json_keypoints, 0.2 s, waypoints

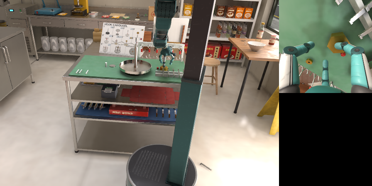R 160 -550 855, 0 -15 -99, 86 50 -7, 67, tips 0 -44 153, 33 19 152, -38 22 153. Base. Camera -189 1199 1558, 27 -83 -49, -94 -33 4
{"arm": {"points": [160.0, -532.2, 973.6, 122.8, -572.0, 858.2, 197.7, -528.6, 851.7], "thumb": [0.0, -43.6, 152.6], "index": [33.0, 19.0, 151.7], "middle": [-37.7, 21.7, 152.7]}, "base": [0.0, 0.0, 0.000]}

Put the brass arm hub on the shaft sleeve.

{"arm": {"points": [155.8, -534.6, 974.3, 119.6, -574.6, 859.2, 191.8, -532.5, 852.4], "thumb": [0.0, -44.0, 152.6], "index": [29.3, 17.2, 151.8], "middle": [-38.1, 22.3, 152.8]}, "base": [0.1, 0.0, 0.001]}
